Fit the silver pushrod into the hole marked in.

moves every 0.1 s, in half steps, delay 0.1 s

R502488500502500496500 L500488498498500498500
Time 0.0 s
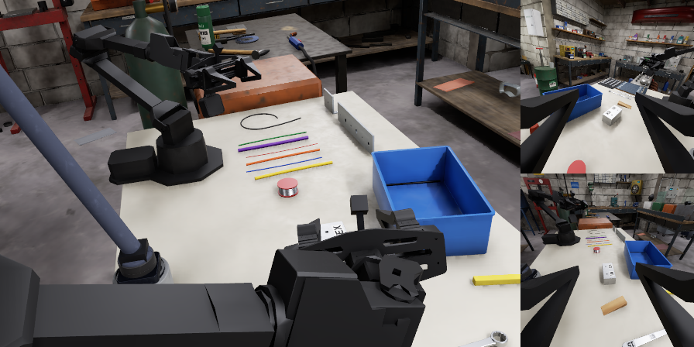C530 R518583363505528596600496496066 L485578479570508429430492429066

L509488493500502498500
L522488482506508501500
L550492467514514501500
L583494454520520504500
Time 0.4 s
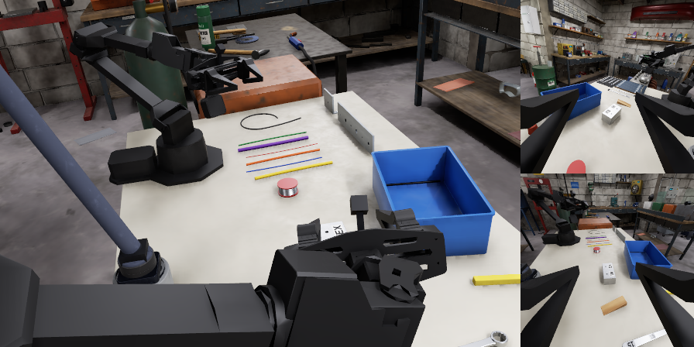C530 R518583363505528596600496496066 L486578477568511428428493431066

L608504447526526505500
L624510445527532507500
L628514447527534507500
L632514450527536507500
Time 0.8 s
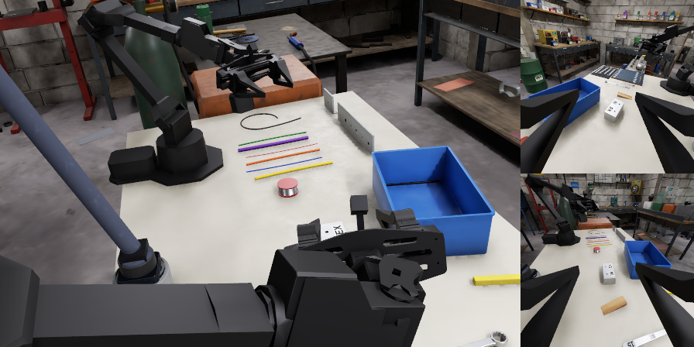C530 R518583363505528596600496496066 L502582469557525421419498441066

L632516452527534507500
L634516452526534505500
L636518452526534505500
L638518452526534503500
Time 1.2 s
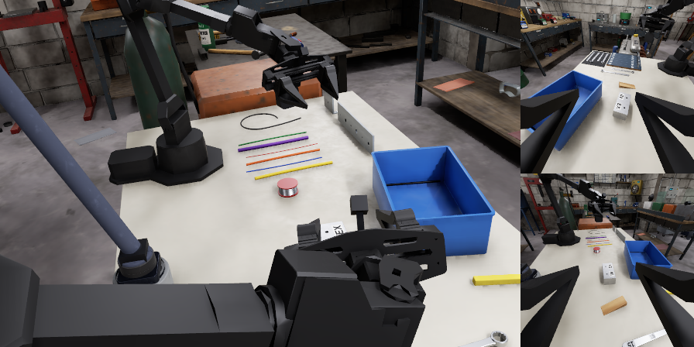C530 R518583363505528596600496496066 L523587461539540417409501458066

L634518450528536503500
L630518447528536501500
L626522445528538501500
L624526445526538501500
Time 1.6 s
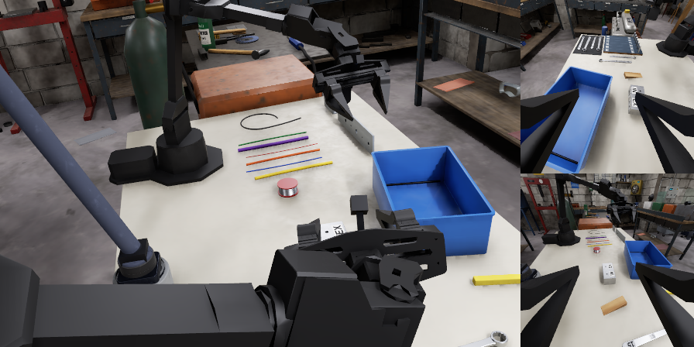C530 R518583363505528596600496496066 L544593454521554419403501476066

L614528448526536501500
L599528456524532501500
L576520466518526498500
L551510475512520497500
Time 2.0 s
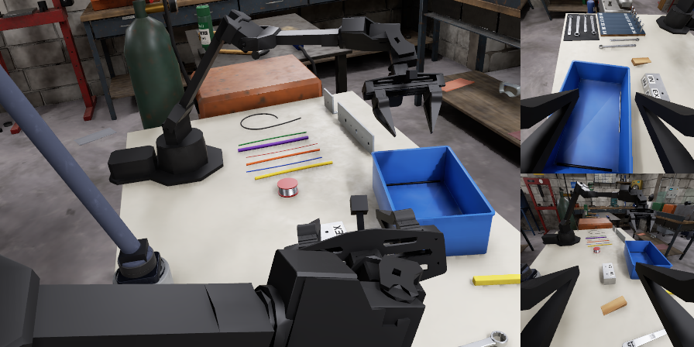C530 R518583363505528596600496496066 L562600447504566425400500495066

L528500483
L511490489502508496500
hold
L501474492499502494500
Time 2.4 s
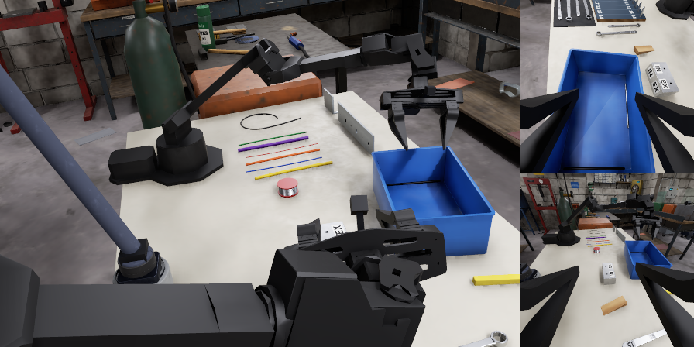C530 R518583363505528596600496496066 L567605445498570428400499501066

hold
hold
hold
hold
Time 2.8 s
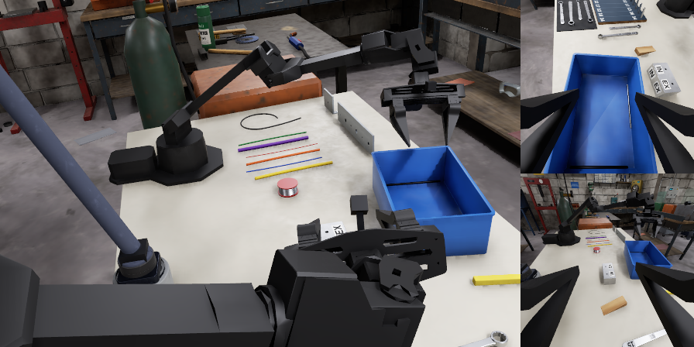C530 R518583363505528596600496496066 L567605445498570429400499502066

hold
L499472492497504492500
L499472492497522474500
L499474492497544449500
L499474492496570423500
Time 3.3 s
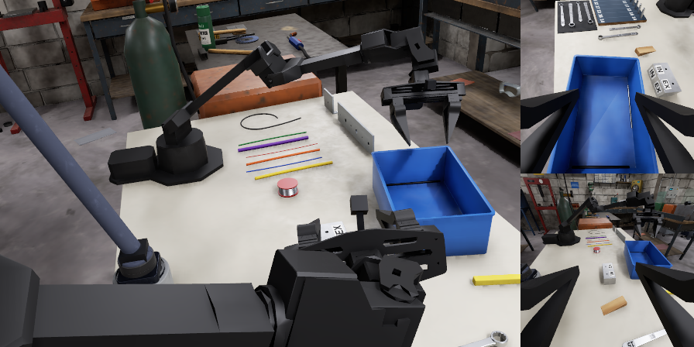C530 R518583363505528596600496496066 L567605445498570429400502504066

L499474492496586407500
L497474492497594399500
L497474492497596397500
L497474492495598395500
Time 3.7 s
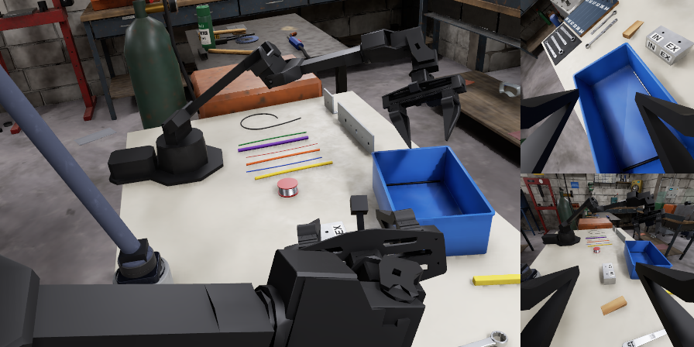C530 R518583363505528596600496496066 L567605445499570429423545546066

L497474492495598395500
L497474494495598395500
L497474494497598395460
L497472494497598395460
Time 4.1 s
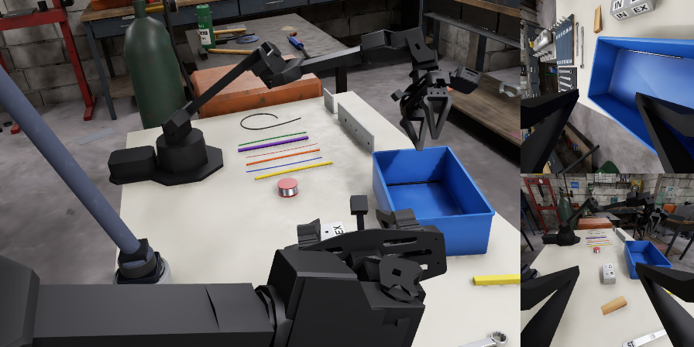C530 R518583363505528596600496496066 L567605445499570429494571570066

L497470494497596397460
L497470494496588405500
L497470492497578417500
L495480489498556441500
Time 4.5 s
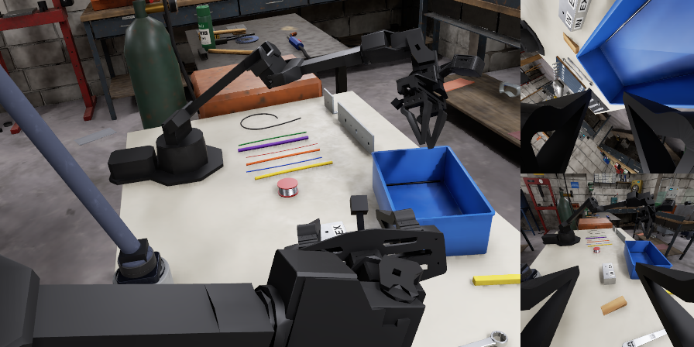C530 R518583363505528596600496496066 L567605445499570429567554552033

L489494487502538464500
L482516484508530479500
L474536479514530485500
L467556474520532486500
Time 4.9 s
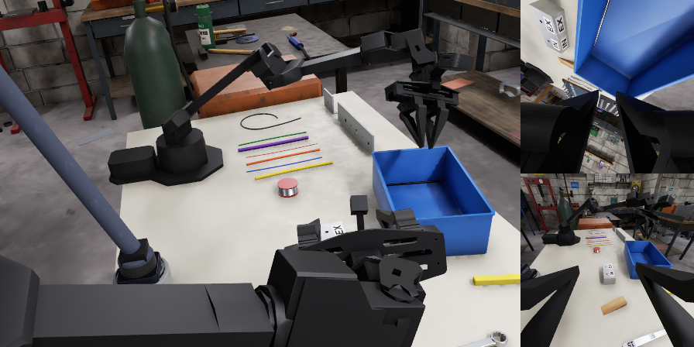C530 R518583363505528596600496496066 L567606444498572430589533531020

L465564468522536486500
L463564468524538484500
L463570470524538486500
L467560474522536484500
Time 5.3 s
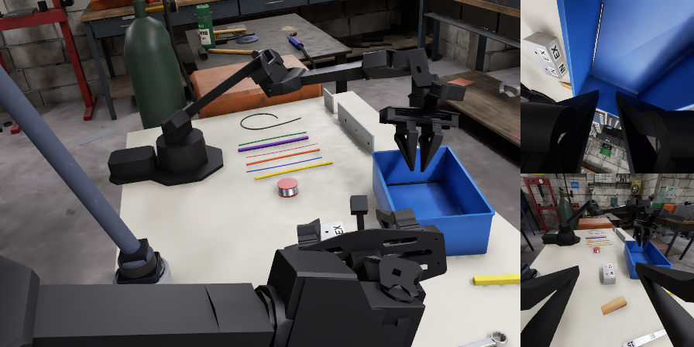C530 R518583363505528596600496496066 L561619441490580441595526518020

L468554479522534486500
L467546484519528494500
L467534490514522501500
L473508493505514507500
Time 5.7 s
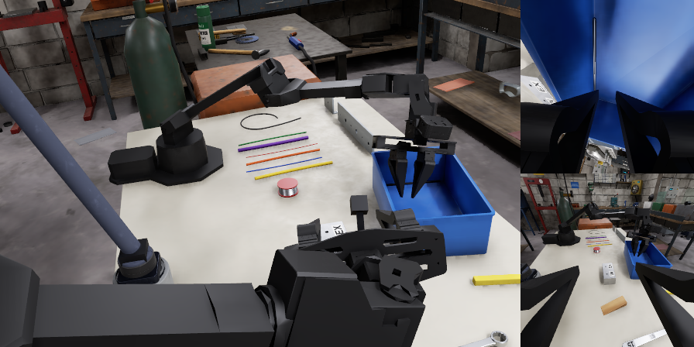C530 R518583363505528596600496496066 L556631438484588454598519503020

L478488498499506512500
L476482501496502520500
L470486503497502528500
L469488505497502530500
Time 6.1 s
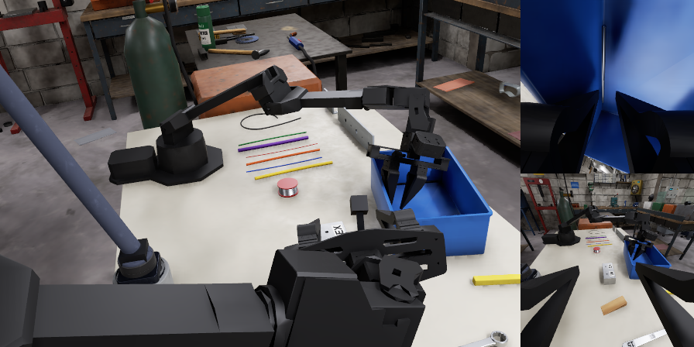C530 R518583363505528596600496496066 L551635438474587459596527498020

L467492505497502528500
L472492503498502522500
L480488500497502514500
hold
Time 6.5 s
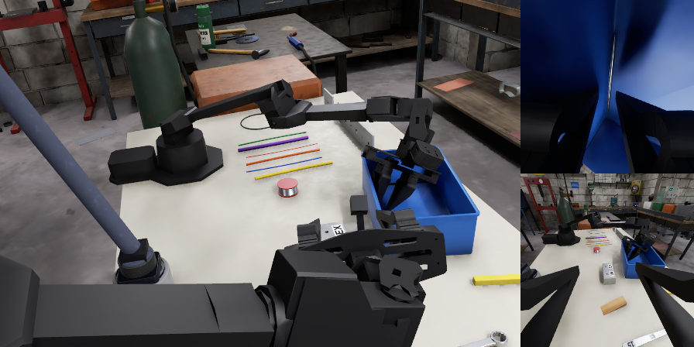C530 R518583363505528596600496496066 L545637439459582460590544497020

L501472494494500499500
hold
hold
hold
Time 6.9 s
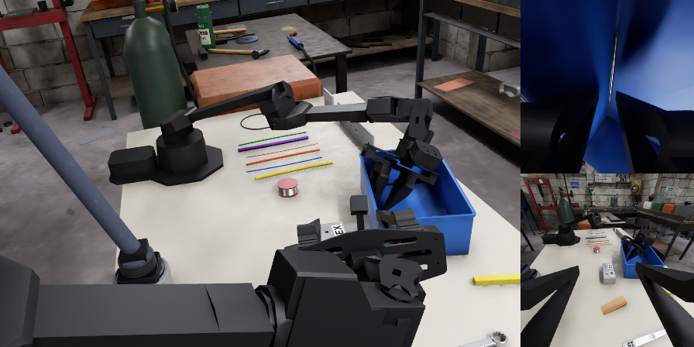C530 R518583363505528596600496496066 L543637439456580460588547496019

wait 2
L504478496496498496488
L502480498497498494500
L500486500
L500478500
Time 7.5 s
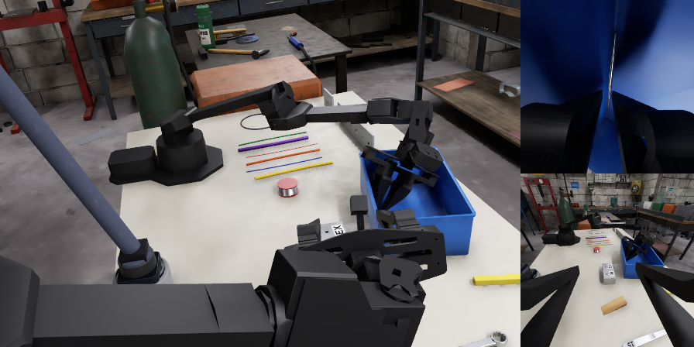C530 R518583363505528596600496496066 L543640439454579460587549497006

L494478495
L487482491
L485482488
L489478487495502489500
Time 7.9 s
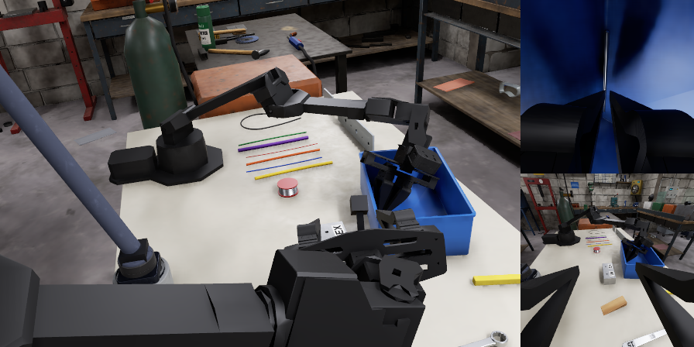C530 R518583363505528596600496496066 L541644440455580460587548498005

L495472487494502481500
L501468490495502475495
L505466492495502475500
hold
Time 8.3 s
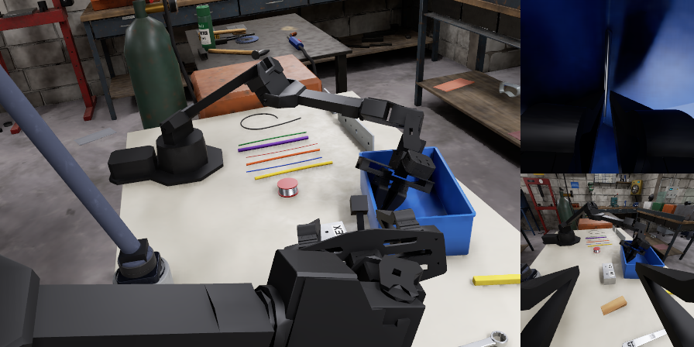C530 R518583363505528596600496496066 L540646440459581459590544498003

hold
L497476494
hold
hold
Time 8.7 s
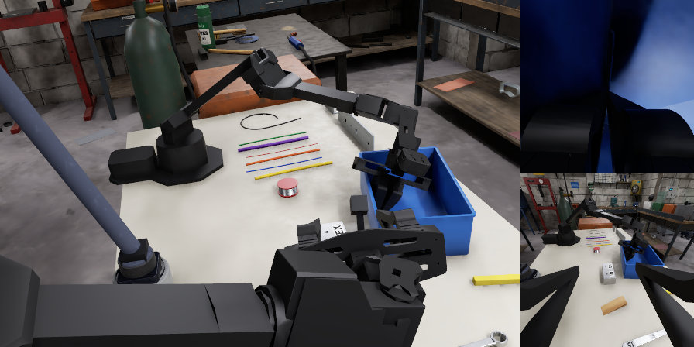C530 R518583363505528596600496496066 L541643439465583457593538497000

hold
hold
L502478496500502504500
L510464497499500508512
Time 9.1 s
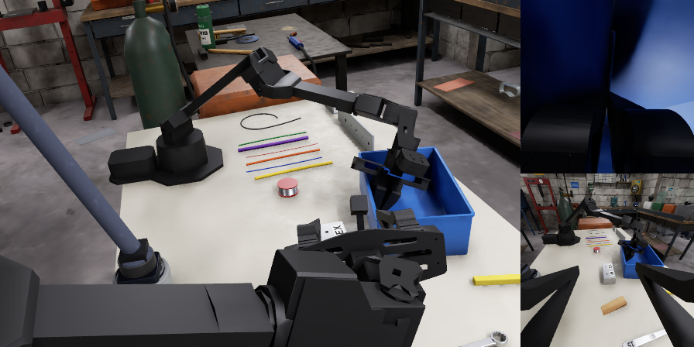C530 R518583363505528596600496496066 L541643439465583457593538497000

L517456496501498514500
L520450498499498514500
L516458502
hold
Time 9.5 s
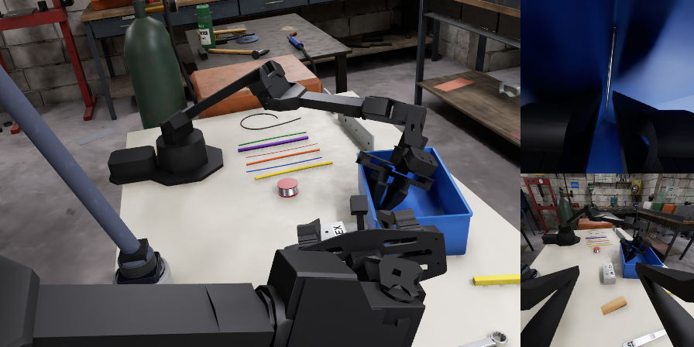C530 R518583363505528596600496496066 L541640439458581459589546498012

hold
hold
hold
hold
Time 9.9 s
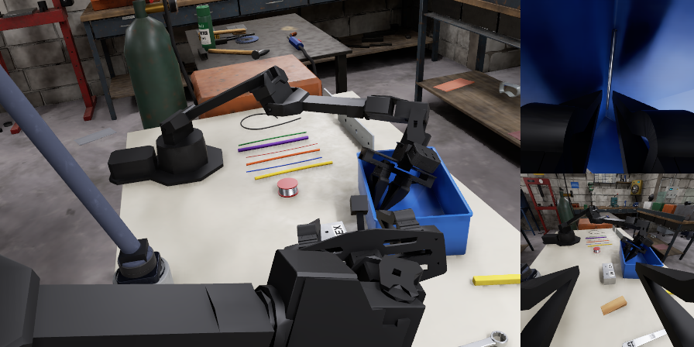C530 R518583363505528596600496496066 L542639439456580459588547498012

L506474499496500496496
L502474498497500494500
L500478502
L496482504
L490476499
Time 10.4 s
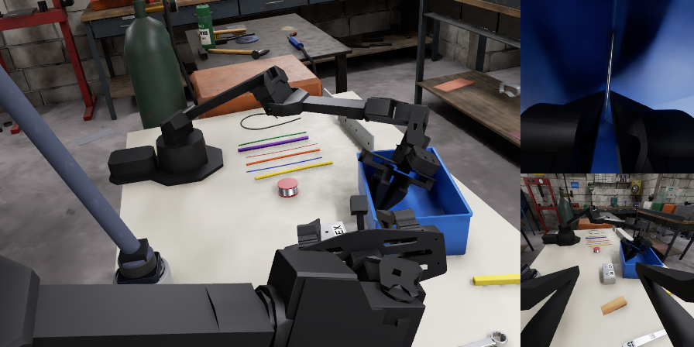C530 R518583363505528596600496496066 L541641440455580459588548498006

L486478495495502491500
L485480492
L487482491495502489500
L493478489496504481500
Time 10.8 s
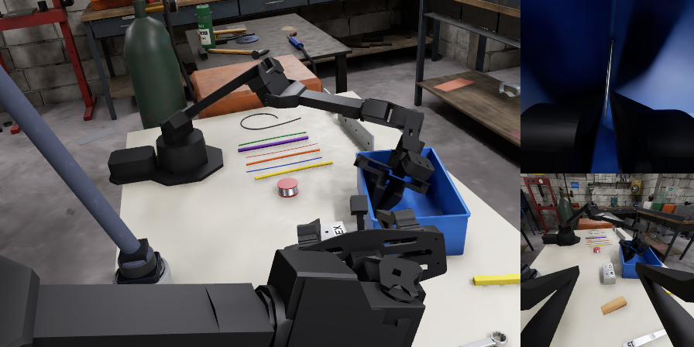C530 R518583363505528596600496496066 L539644440456580459588548498006

L495480489497504476494
L497480490498504478500
hold
hold
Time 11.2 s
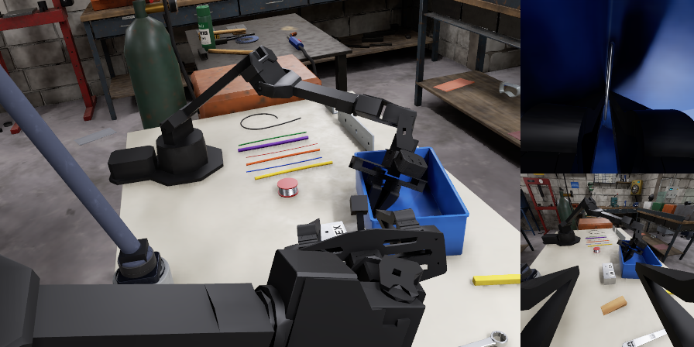C530 R518583363505528596600496496066 L539644441463583458592540498004

hold
hold
L509464491498496500500
L523446494497488506500
L537420496495476514500
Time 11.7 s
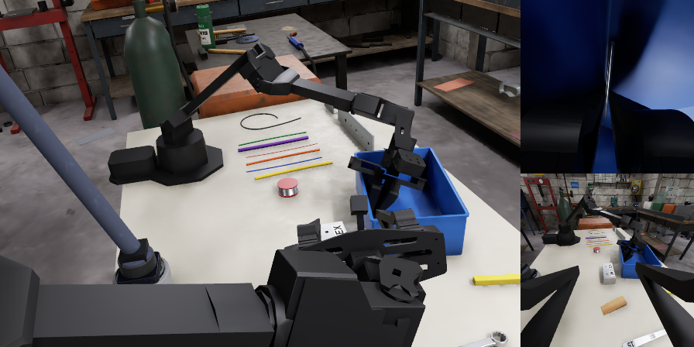C530 R518583363505528596600496496066 L539643441464583458592539498003

L544402501494468519500
L544392505494462521500
L536388504495460524500
L523386496494460523500
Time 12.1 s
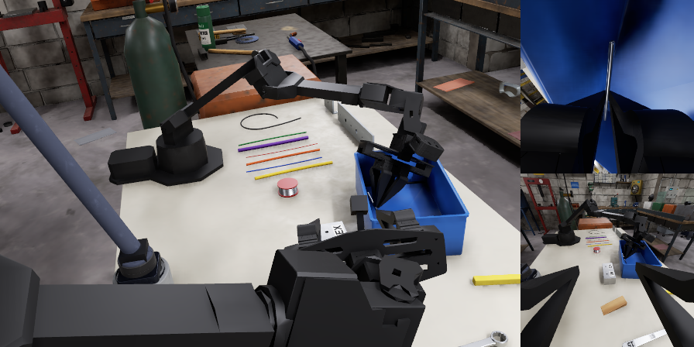C530 R518583363505528596600496496066 L543633440462579452586549512003

L511384489492460523500
L504398484492462523500
L500408484492462523500
L496406481492462523500
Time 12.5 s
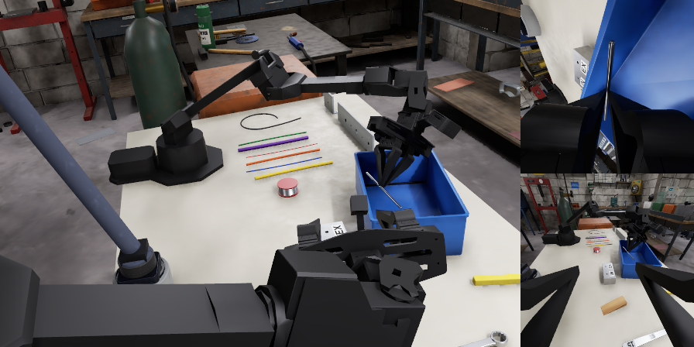C530 R518583363505528596600496496066 L545622440460572444571563531003

L490412479491462525500
L483420474491464529500
L477426469491466529500
L471434469491466529500
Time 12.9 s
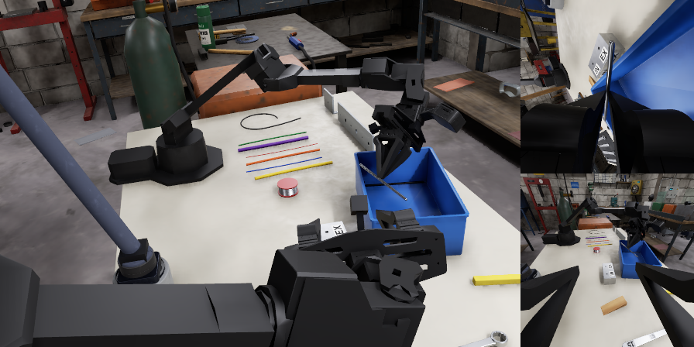C530 R518583363505528596600496496066 L543616436460564435550575543003

L467438466493466529500
L463442466493466531500
L461444466493468531500
L461448468493468529500
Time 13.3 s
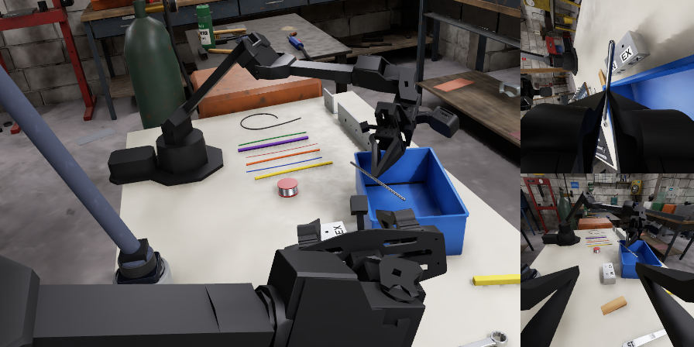C530 R518583363505528596600496496066 L540613432461555426524583550003

L461448470493466529500
L461450470495466530500
L463450470495466530500
L463450470495466530500
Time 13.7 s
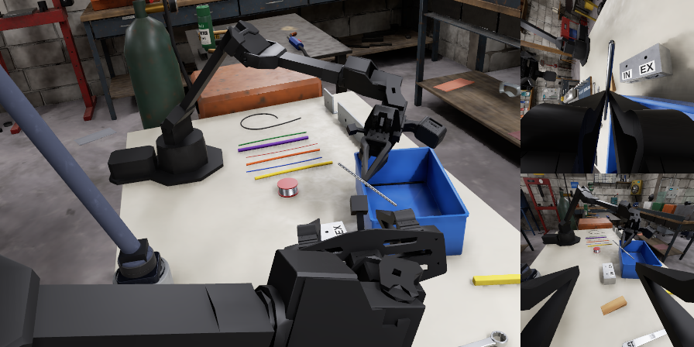C530 R518583363505528596600496496066 L534612428465547419497586552003

L465448470495464530500
L467446470495464530500
L469446473495464530500
L470448475493464529500
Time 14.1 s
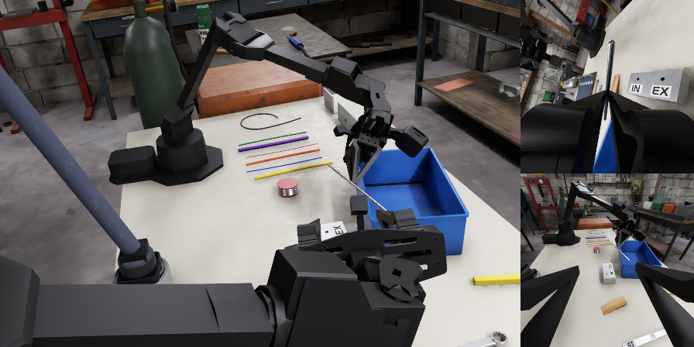C530 R518583363505528596600496496066 L529610424473542413470582549003

L474450477493464529500
L476452479495464532500
L476452479495464532500
L478454482495466532500
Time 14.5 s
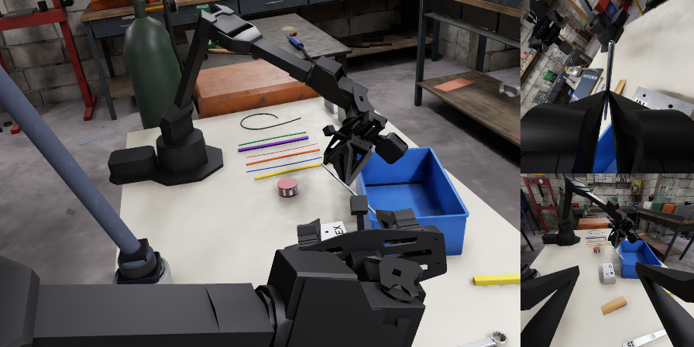C530 R518583363505528596600496496066 L525609421483537409445573540003

L480456482495466530500
L482460484495466530500
L482462484495464530500
L483464486495464532500
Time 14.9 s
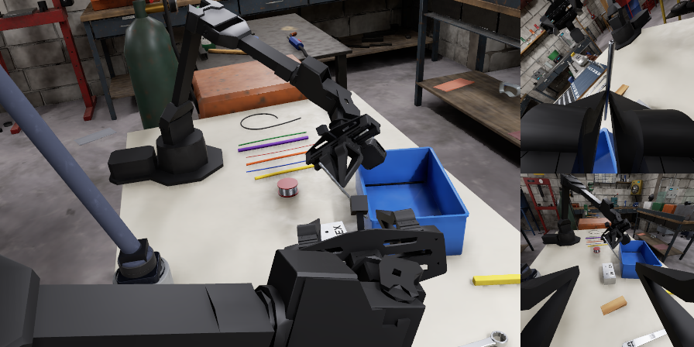C530 R518583363505528596600496496066 L523608419494535407425560528003

L483466486495466532500
L483470486495466532500
L485474488495466532500
L485476490495466532500
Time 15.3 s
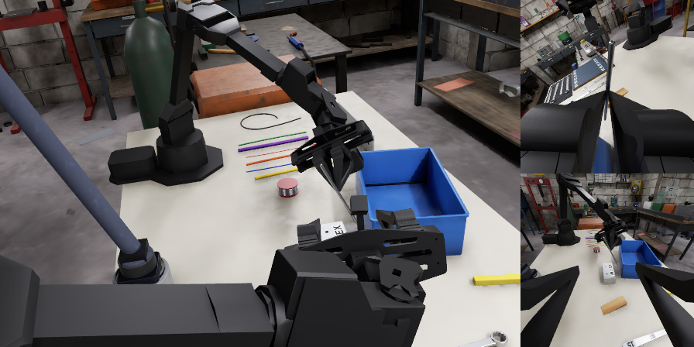C530 R518583363505528596600496496066 L521608417505536407410543512003

L485478490495466532500
L487478493497464532500
L485478490497464532500
L485478490495466530500
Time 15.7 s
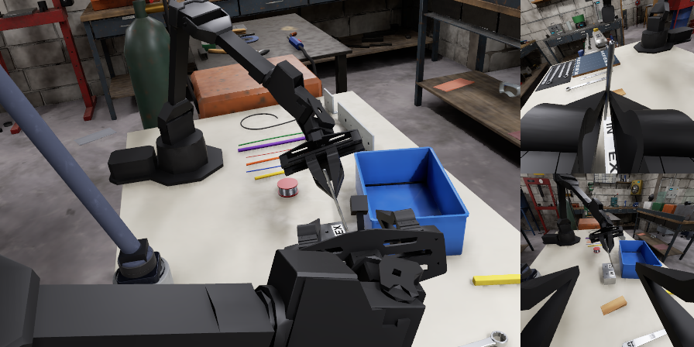C530 R518583363505528596600496496066 L519610416515538409403523494003

L485478490495468528500
L487476493494472523500
L490474495494478517500
L492470497493486509500
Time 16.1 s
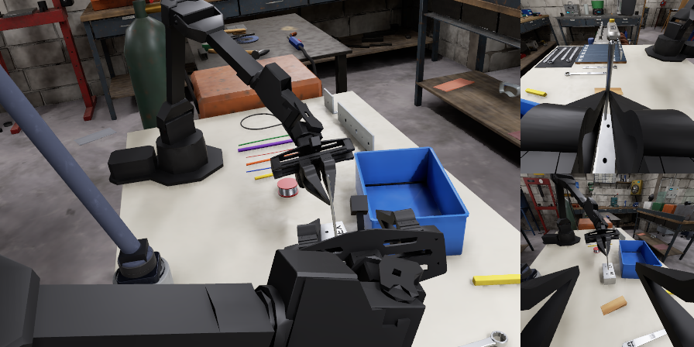C530 R518583363505528596600496496066 L517612415524542413403506476003

hold
hold
hold
hold
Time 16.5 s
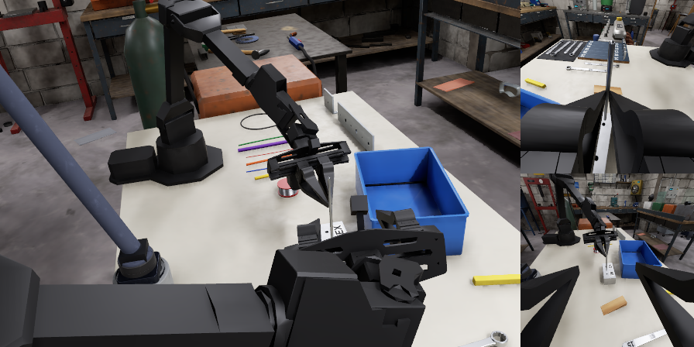C530 R518583363505528596600496496066 L516613415527544414405500470003

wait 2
L496480498496500498500
L494498497
L496508500
L496516498
L496518498
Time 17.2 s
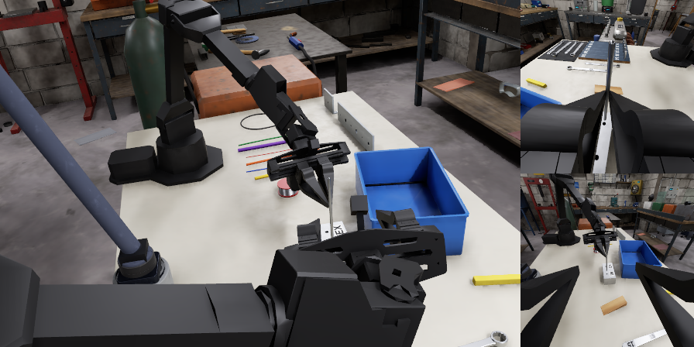C530 R518583363505528596600496496066 L516614415528543414405501470003

L498512498496500500500
L498508496
L498506496
L498506496
